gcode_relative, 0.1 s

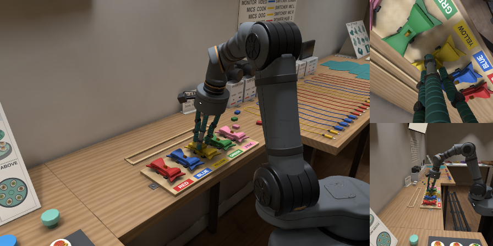R 521 -15 916, 23 0 -97, -97 -3 -23, 30. Base. Camera -52 613 1383, 65 -63 -43, -69 -72 0

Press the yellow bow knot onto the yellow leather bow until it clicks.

G91 G1 X0.0 Y0.0 Z-0.6 A0.0 B0.0 C0.0 S21.0
